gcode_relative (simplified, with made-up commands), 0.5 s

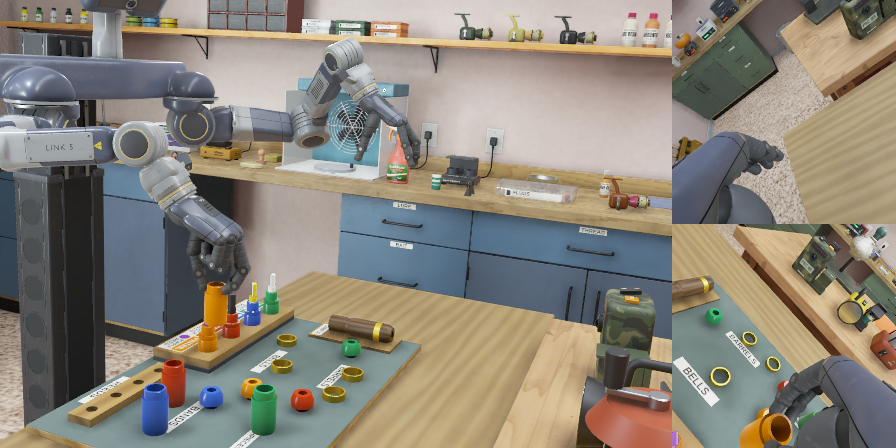R 548 -287 172, 0 0 -100, 94 34 0, 20, tips 15 28 124, 24 63 126, 6 64 124, -10 42 57, -22 41 51. L 559 275 316, -1 0 -100, -99 -17 1, 96, tips 15 12 123, 21 -106 124, 4 -106 125, -13 -107 122, -28 -104 102. Base. Camera 1200 -1142 511, -46 86 -22, 88 48 6

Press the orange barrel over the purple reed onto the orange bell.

T1 G91 G1 X-52.3 Y53.3 Z7.2 A-0.5 B-0.3 C4.3 S5.0
T1 M100 (ring) 0.2 1.9 -1.1
T1 M100 (little) -0.5 1.4 -0.2
T2 G91 G1 X0.1 Y0.3 Z-0.1
